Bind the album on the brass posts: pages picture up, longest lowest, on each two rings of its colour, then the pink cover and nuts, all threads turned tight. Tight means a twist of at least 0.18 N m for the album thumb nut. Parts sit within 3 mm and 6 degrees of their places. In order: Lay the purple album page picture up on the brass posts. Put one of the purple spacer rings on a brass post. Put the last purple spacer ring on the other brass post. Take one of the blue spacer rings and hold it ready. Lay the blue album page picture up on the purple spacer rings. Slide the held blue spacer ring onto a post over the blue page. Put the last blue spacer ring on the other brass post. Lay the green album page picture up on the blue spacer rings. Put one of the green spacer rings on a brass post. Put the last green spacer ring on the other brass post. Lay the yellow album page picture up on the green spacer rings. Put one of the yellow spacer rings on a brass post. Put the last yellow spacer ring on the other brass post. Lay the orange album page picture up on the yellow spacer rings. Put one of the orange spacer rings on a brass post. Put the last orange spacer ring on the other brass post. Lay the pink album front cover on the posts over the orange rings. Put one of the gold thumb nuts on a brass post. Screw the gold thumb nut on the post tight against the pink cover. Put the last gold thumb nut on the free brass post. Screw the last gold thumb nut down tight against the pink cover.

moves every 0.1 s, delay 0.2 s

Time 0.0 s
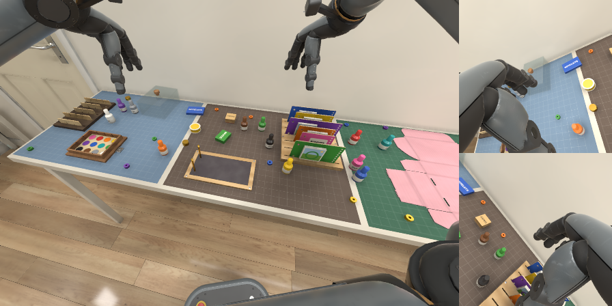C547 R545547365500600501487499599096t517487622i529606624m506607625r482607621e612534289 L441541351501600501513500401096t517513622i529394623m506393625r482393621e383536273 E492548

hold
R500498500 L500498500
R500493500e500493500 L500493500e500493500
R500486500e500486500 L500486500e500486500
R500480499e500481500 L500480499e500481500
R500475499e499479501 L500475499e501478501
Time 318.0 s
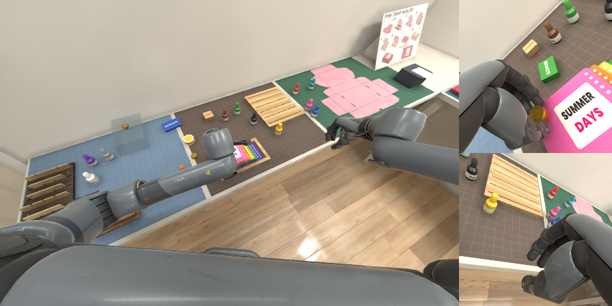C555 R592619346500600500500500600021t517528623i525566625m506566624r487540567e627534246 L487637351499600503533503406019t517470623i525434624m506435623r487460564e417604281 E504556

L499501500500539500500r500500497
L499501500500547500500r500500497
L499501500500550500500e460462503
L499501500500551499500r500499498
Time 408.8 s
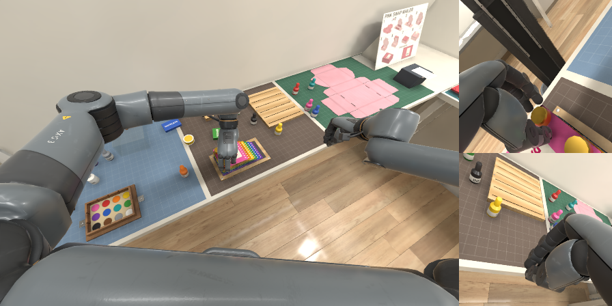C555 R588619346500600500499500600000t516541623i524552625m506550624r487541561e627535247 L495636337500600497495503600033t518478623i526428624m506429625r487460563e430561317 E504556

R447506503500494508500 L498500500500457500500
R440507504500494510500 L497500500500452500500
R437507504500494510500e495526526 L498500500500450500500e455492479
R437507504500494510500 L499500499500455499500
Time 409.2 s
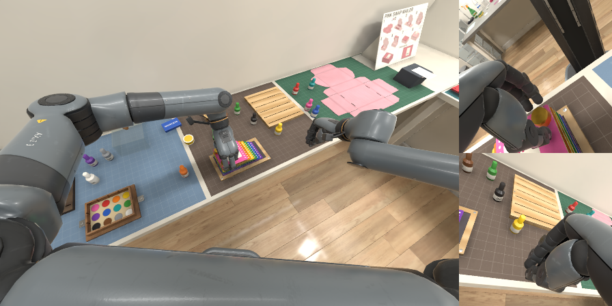C555 R570622347490599500492499600000t516541623i524552625m506550624r487541561e626541252 L495636337501600497446503584033t517478623i526428624m506428624r487460567e419560313 E504556

R438507504500493511500 L500500499500463499500
R439507504501493511500 L500500499500476499500
R438507504501494511500
R438508504500494510500e479532528 L500500500500498500500
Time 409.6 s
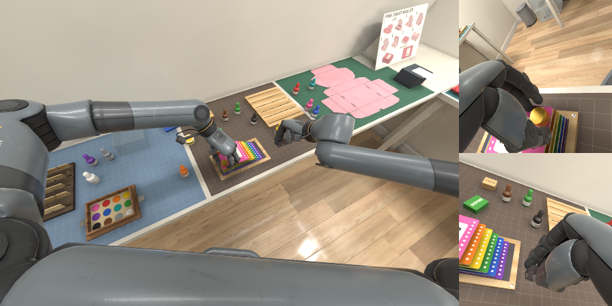C555 R543625349475597498483498598000t516541623i524552625m506550624r487541561e623553264 L494636337503600498408503539033t517478623i526428624m506428624r487460567e404557306 E504556

R439508504500494510500e476531527
R452511504501495508500e478529519
R471518502501497505500e484525508
R488518500
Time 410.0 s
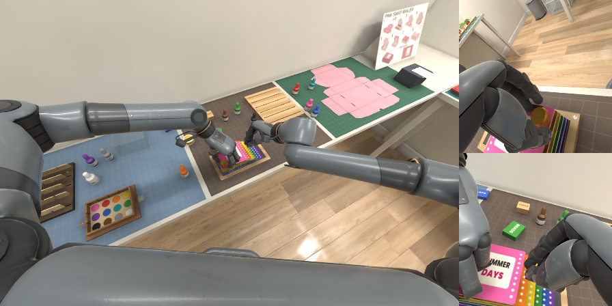C555 R518627350463593496475495597000t516541623i524552625m506550624r487541561e614567276 L494636337503600498406504534033t517478623i526428624m506428624r487460567e402557304 E504556

R498513500500500501500
R501509500500500501500
R501507501
R501506501
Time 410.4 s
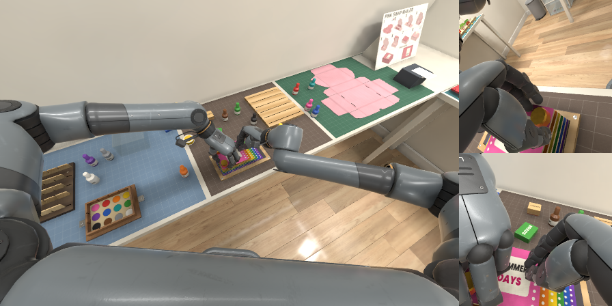C555 R510635351458591495473493596000t516541623i524552625m506550624r487541561e609575278 L494636337503600499406504535033t517478623i526428624m506428624r487460567e402557304 E504556

R501507501
hold
R501504500
hold
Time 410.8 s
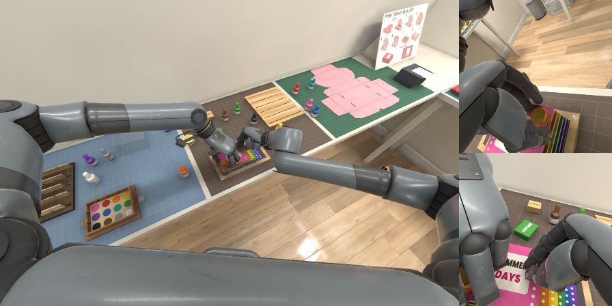C555 R511637351458591495473492596000t516541623i524552625m506549623r487541561e609577278 L494636337503600498406504535033t517478623i526428624m506428624r487460567e402557304 E504556

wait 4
L500500501
hold
hold
hold
L501500501e499505498
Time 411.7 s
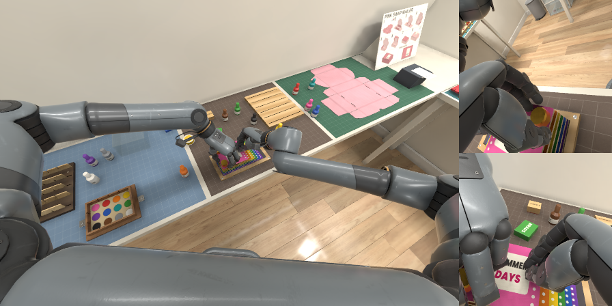C555 R511637352458591496473492596000t516541623i524552625m506549623r487541561e609577278 L494636338503600499406504535033t517478623i526428624m506428624r487460567e402557305 E504556

Le497518493
Le496530488
L500501500e497533486
L501500500e500534486
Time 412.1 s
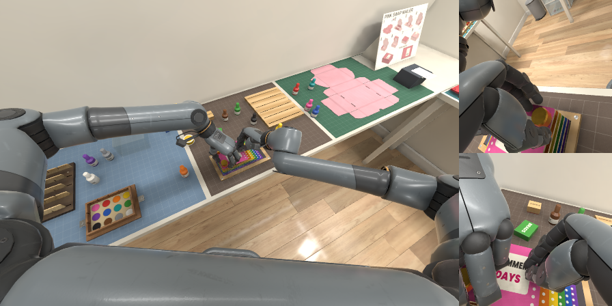C555 R511637352458591496473492596000t516541623i524552624m506549623r487541561e609577278 L494636338503600498406504535033t517478623i526428624m506428624r487460567e401560303 E504556

L501500501501500500500e502534485
L501500501e505535484
Le509535483
Le510530485
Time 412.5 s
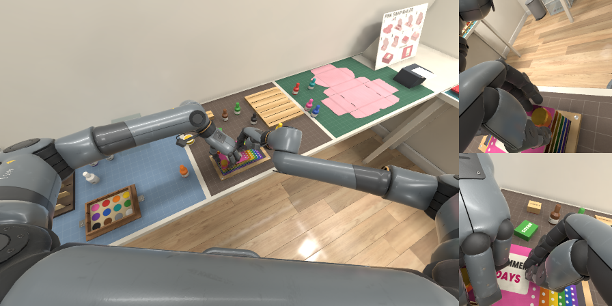C555 R511637352458591496473492596000t516541623i524552625m506549623r487541561e609577278 L494636338503600499406504535033t517478623i526428624m506428624r487460567e401575297 E504556

hold
hold
hold
L499500500500487500500
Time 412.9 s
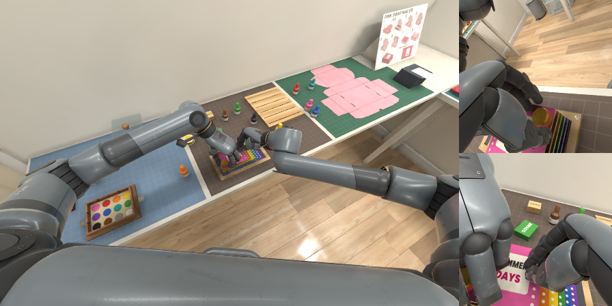C555 R511637352458591496473492596000t516541623i524552625m506549623r487541561e609577278 L494636338503600499406504534033t517478623i526428624m506428624r487460567e405586292 E504556

L498501499500474500500
L498501498500462500500e483511471
L500501499500454500500
L501500499500451500500e495524462
